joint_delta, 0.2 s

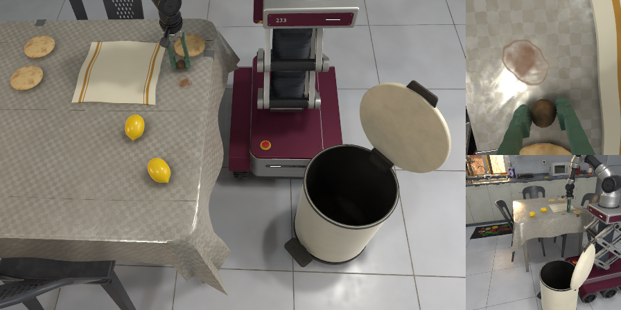R joints 65 46 3 120 -5 13 -61, 235 -387 769, 0 -1 -100, 5 -100 1, 29. Torso joints 185. Camera 1163 -106 1745, -50 -8 -86, -5 100 -6

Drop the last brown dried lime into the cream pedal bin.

R506455506507502539497495
